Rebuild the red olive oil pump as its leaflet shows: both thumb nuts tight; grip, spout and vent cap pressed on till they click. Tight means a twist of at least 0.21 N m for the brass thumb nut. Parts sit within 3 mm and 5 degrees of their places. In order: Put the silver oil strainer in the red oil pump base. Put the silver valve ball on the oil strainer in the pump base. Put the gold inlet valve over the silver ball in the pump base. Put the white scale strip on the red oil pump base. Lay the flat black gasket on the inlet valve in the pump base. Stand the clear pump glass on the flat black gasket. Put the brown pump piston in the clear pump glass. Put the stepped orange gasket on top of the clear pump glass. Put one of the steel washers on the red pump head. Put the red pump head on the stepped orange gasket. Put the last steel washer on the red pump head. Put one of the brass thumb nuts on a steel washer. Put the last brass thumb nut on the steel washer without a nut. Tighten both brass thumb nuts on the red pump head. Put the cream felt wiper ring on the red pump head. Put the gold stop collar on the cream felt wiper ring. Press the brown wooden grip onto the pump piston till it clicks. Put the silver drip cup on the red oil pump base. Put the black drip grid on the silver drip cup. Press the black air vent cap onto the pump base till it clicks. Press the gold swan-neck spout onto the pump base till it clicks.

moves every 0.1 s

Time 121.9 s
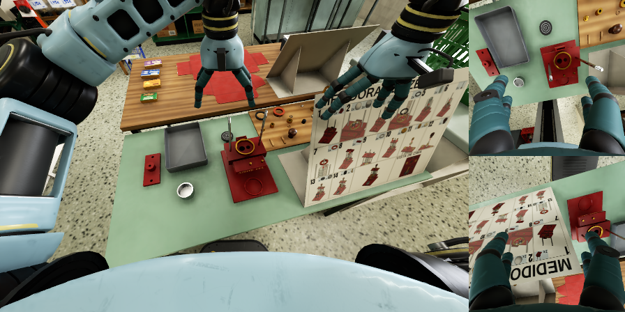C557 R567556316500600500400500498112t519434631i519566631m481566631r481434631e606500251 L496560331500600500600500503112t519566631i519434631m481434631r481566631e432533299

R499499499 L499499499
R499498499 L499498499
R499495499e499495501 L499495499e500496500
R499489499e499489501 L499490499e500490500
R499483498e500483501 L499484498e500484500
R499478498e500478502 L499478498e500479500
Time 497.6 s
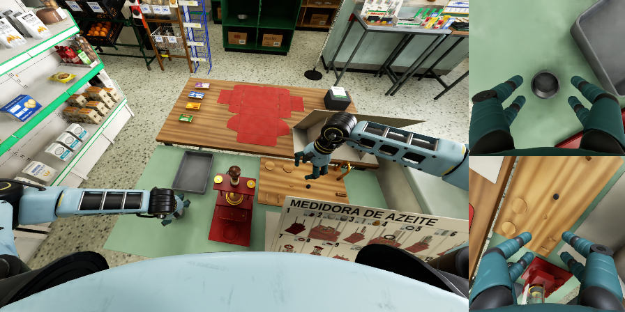C557 R572632321499600499545500411044t518470631i519530631m481530631r481470631e622557266 L440666290485598514569500572071t519544631i519457631m481457631r481544631e386571265

R536528502501477499500
R536526503501478499500
R536525503501478500500
R533521503501481500500
R527516502501485500500
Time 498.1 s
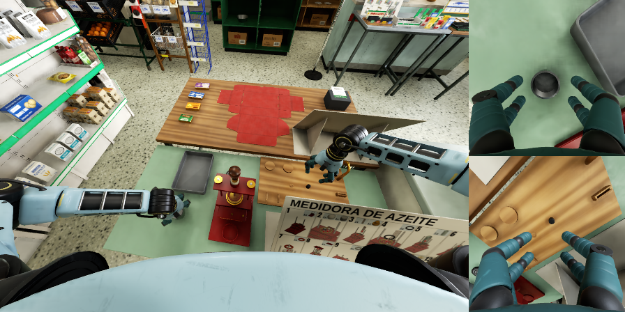C557 R588645322499600499572500431044t518470631i519530631m481530631r481470631e623558262 L440667290485598514569500572071t519544631i519457631m481457631r481544631e386571265

R518510502501490499500
hold
hold
hold
hold
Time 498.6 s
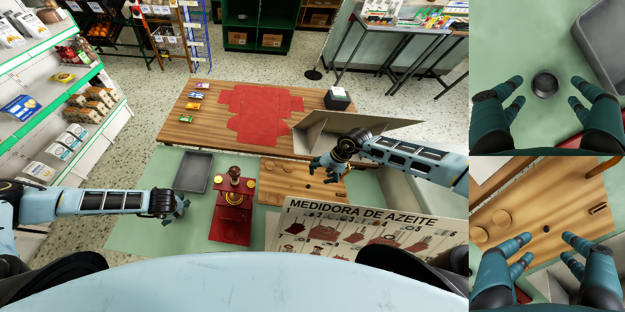C557 R593647323500600500578500437044t518470631i519530631m481530631r481470631e624558261 L440667290485598514569500572071t519544631i519457631m481457631r481544631e386571265

hold
hold
R498499499
hold
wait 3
L498508499
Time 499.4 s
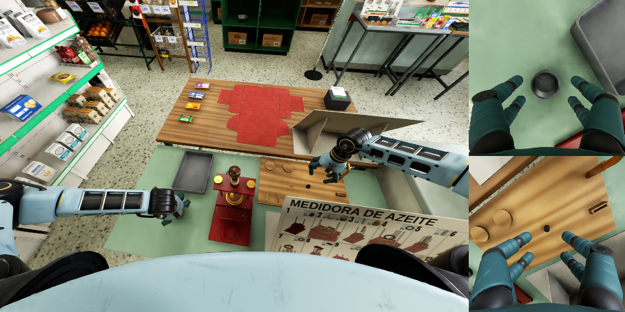C557 R592647323500600500578500437044t518470631i519530631m481530631r481470631e624558262 L440667290485598514569500572071t519544631i519457631m481457631r481544631e386571265

L497517499
L497523498
L498521498
L499514499
hold
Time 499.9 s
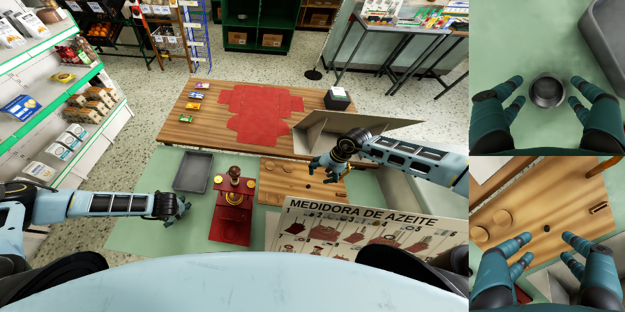C557 R592647323500600500578500437044t518470631i519530631m481530631r481470631e624558262 L439675290485598514569500572071t519544631i519457631m481457631r481544631e388575266

hold
hold
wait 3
Lt500488500i500512500m500512500r500488500
hold
Lt500488500i500512500m500511500r500488500
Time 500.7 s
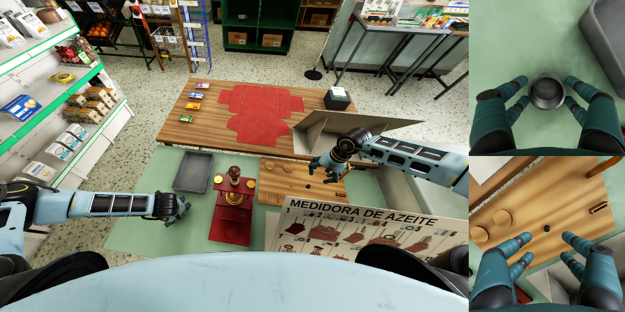C557 R592647323500600500578500437044t518470631i519530631m481530631r481470631e624558262 L439675290485598514569500572052t519534631i519465631m481465631r481535631e389575266

Lt500488500i500512500m500512500r500488500
Lt500495500i500505500m500505500r500495500
Lt500495499i500507499m500508499r500493499
Lt500492497i500514496m500514496r500487496
Lt500487496i500521494m500521494r500480494
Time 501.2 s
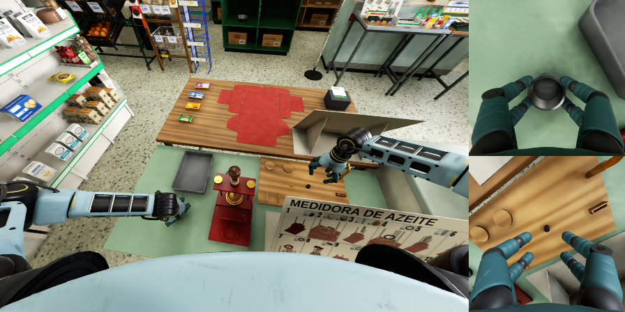C557 R592647323500600500578500437044t518470631i519530631m481530631r481470631e624558262 L439675290485598514569500572038t519527631i519472631m481472631r481527631e389575266

hold
Li500519495
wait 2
L500493499
L501486498500501500500
L507479496500505500500
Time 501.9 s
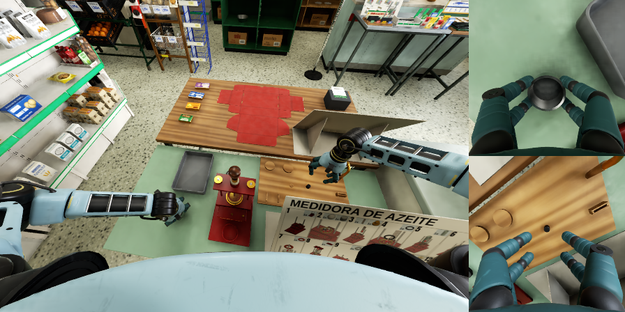C557 R592647323500600500578500437044t518470631i519530631m481530631r481470631e624558262 L440672289485598514570500572037t519526630i519473631m481473631r481527631e388574266

L514476492500510500500
L524475484500515500500
L532476477500519500500e507501511
L538481471500521500500
L540486468500522500500
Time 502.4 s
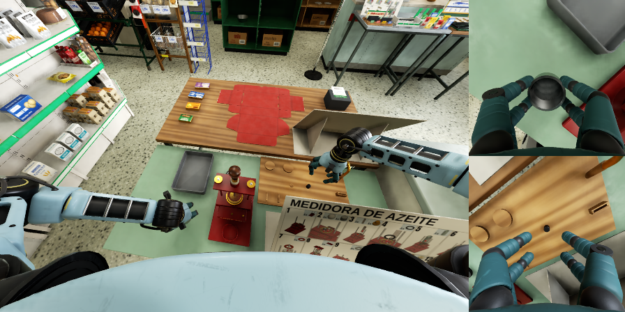C557 R592647323500600500578500437044t518470631i519530631m481530631r481470631e624558262 L451662283488598518584500554037t519526630i519473631m481473631r481527631e389573268

L543492467500522500500
L544496469500522500500
L547500474500522500500
L549504480499522500500
L551508486499522499500e548520522
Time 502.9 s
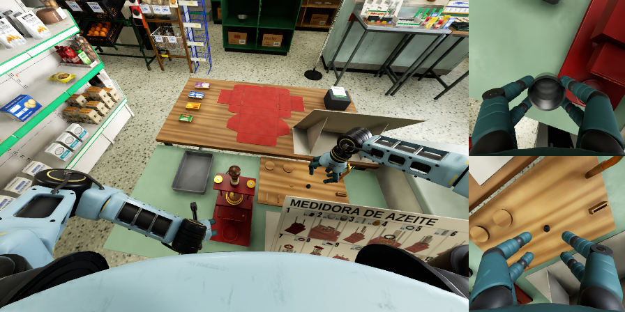C557 R592647323500600500578500437044t518470631i519530631m481530631r481470631e623558262 L473661270495598520598501519037t519526630i519473631m481473631r481527631e404584278

L552510491499522499500
L550511496500521499500
L546511500500520499500
L538510502500516499500
L528508503500512499500
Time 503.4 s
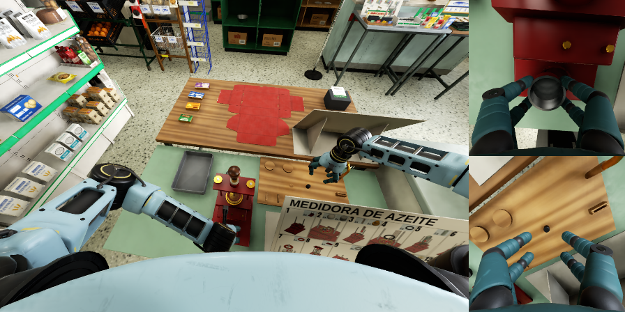C557 R592647323500600500578500437044t518470631i519530631m481530631r481470631e623558262 L493666269501598521600501491037t519526630i519473631m481473631r481527631e424590284

L516504502500507499500
hold
hold
hold
hold
L499500499
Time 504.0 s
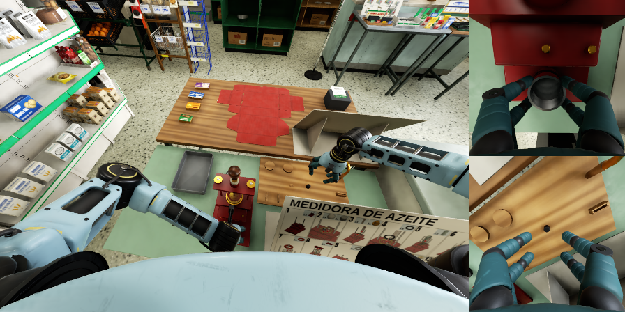C557 R592647323500600500578500437044t518470631i519530631m481530631r481470631e623558262 L497667270503598520599500485037t519526630i519473631m481473631r481527631e428591285

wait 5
L498500499
hold
hold
hold
L499503500
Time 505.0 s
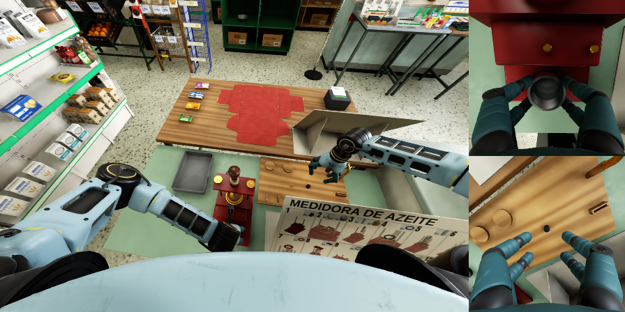C557 R592647323500600500578500437044t518470631i519530631m481530631r481470631e623558262 L497668270503598520599500485037t519526630i519473631m481473631r481527631e427591285

L499506501
L499506500
hold
hold
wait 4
L499502499
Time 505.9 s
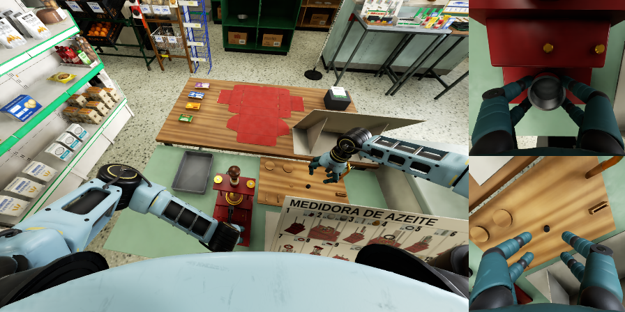C557 R592647323500600500578500437044t518470631i519530631m481530631r481470631e623558262 L497669270503598520599500485037t519526630i519473631m481473631r481527631e427591285

L499504499
L499505499
L499505499
hold
hold
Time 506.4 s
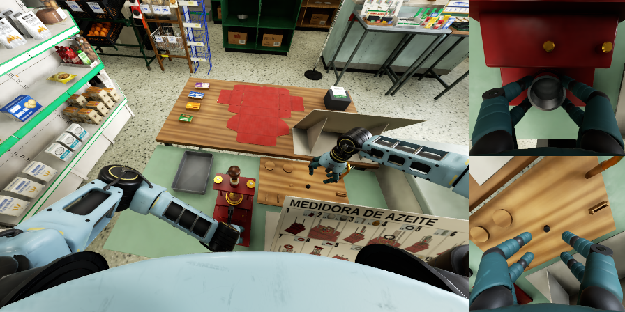C557 R592647323500600500578500437044t518470631i519530631m481530631r481470631e623558262 L496671270503598520599500485037t519526630i519473631m481473631r481527630e428592284

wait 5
Lt500495499i501509498m501510498r501491498
Lt499500500i500499500m500499500r500499500
Lt500502500i500498500m500498500r500502500
Lt500504500i500496500m500496500r500504500
Lt500509500i500492500m500491500r500509500
Lt500510500i500491500m500491500r500510500
Lt500506500i500494500m500494500r500506500
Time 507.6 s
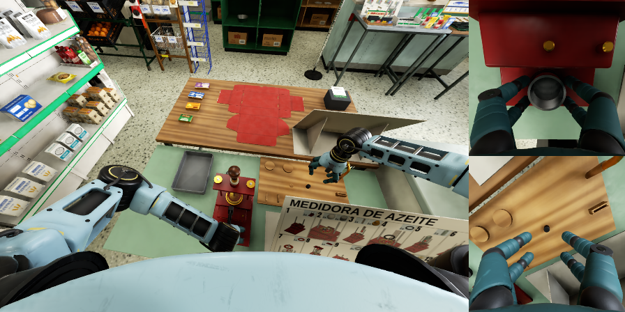C557 R592647323500600500578500437044t518470631i519530631m481530631r481470631e623558262 L496672270503598520599500485054t519535631i519466631m481465631r481535631e428592284

Lm500498500
hold
hold
L499492500t500504500i500496500m500496500r500504500
L498484499500501500500
L491478494500503500500
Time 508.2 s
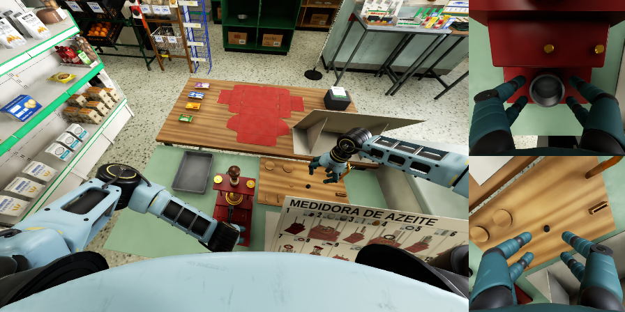C557 R592647323500600500578500437044t518470631i519530631m481530631r481470631e623558262 L496668270503598520599500485064t519540631i519460631m481460631r481540631e427591285

L481476489499507500500
L467474488498512500500
L456472492498517501500
L450470503497520502500
L450469514497522502500e449444498
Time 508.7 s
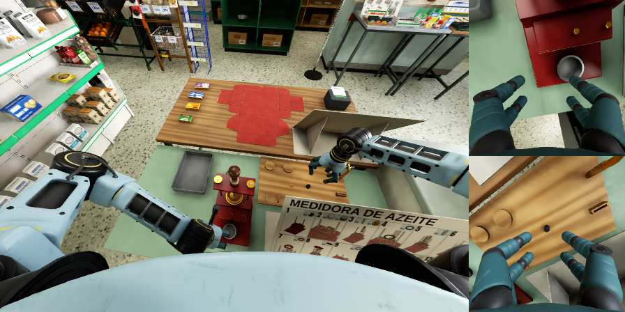C557 R592647323500600500578500437044t518470631i519530631m481530631r481470631e623558262 L480656268507598516593500463066t519541631i519459631m481459631r481541631e412580286

L455469526497522502500e451440492
L460471535497521502500e451446481
L467474543497521502500e459456476
L473476549497521502500e470469476
L481480555497522503500e484476488
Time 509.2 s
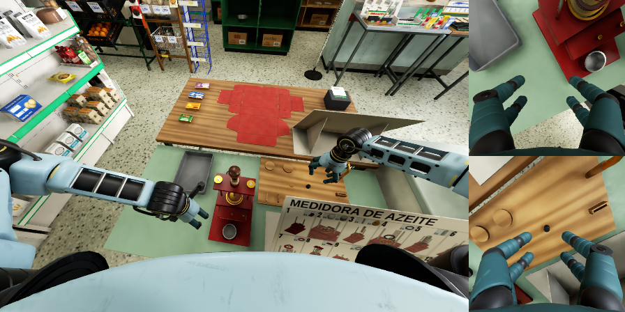C557 R592647323500600500578500437044t518470631i519530631m481530631r481470631e624558262 L465644285508599509575500434066t519541631i519459631m481459631r481541631e392558279

L487485558498522503500e498482500
L496490561498522503500e511484514
L503495561498521502500e520487522
L511501560499521503500
L518507557499522503500
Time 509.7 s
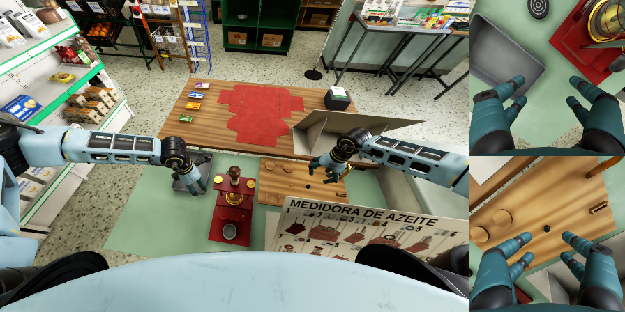C557 R592647323500600500578500437044t518470631i519530631m481530631r481470631e624558261 L465642312506600503549499413066t519541631i519459631m481459631r481541631e397551284

L525513553500522503500
L530519548500522502500
L534526541500522502500
L538531534500521503500
L540536526501520503500
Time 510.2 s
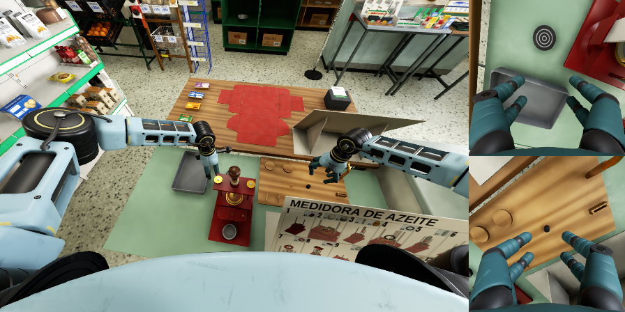C557 R592647323500600500578500437044t518470631i519530631m481530631r481470631e623558261 L479652332502600499518498402066t519541631i519459631m481459631r481541631e419558296

L541539519502519502500
L539541511502514501500
L536541505502508501500
L529535500
L521527497
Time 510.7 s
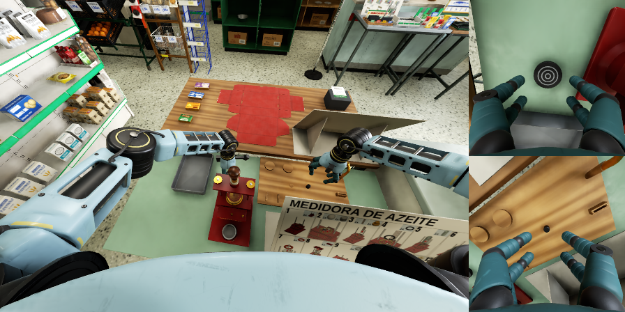C557 R592647323500600500578500437044t518470631i519530631m481530631r481470631e623558261 L495669337500600499502499400066t519541631i519459631m481459631r481541631e443572297

L511516496
hold
L500502498
hold
hold
hold
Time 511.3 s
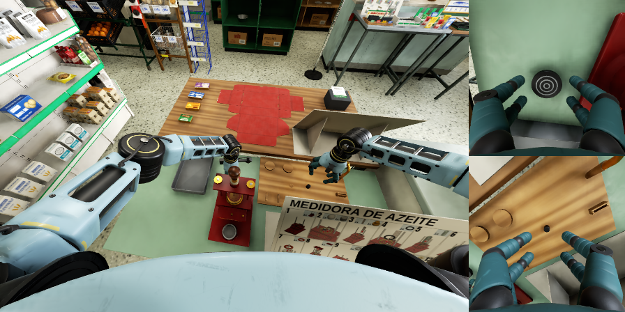C557 R592647323500600500578500437044t518470631i519530631m481530631r481470631e623558261 L497672336500600500502500400066t519541631i519459631m481459631r481541631e447576296

hold
L499505499
L498510499
L498514499
L498514499
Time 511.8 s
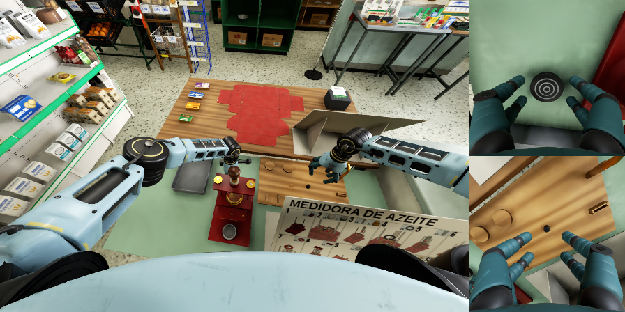C557 R592647323500600500578500437044t518470631i519530631m481530631r481470631e623558261 L497676337500600500502500400066t519541631i519459631m481459631r481541631e449578295

L499509499
hold
hold
hold
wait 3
Lt500487500i500512500m500512500r500487500
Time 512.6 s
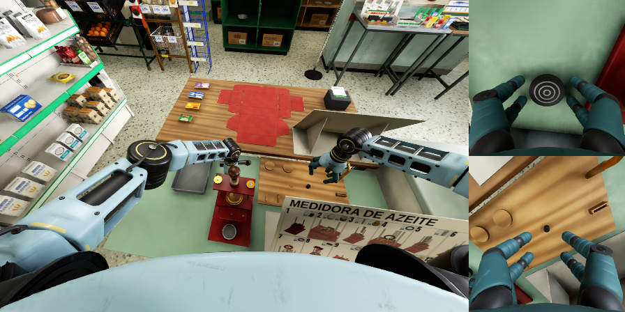C557 R592647323500600500578500437044t518470631i519530631m481530631r481470631e623558261 L497677337500600500502500400066t519541631i519460631m481459631r481541631e450579293

hold
Lt500488500i500512500m500512500r500488500
Lt500489500i500512500m500512500r500488500
Lt500498500i500503500m500504499r500497500
Lt500496499i500509498m500509498r500491498
Lt500492498i500515496m500515496r500485496
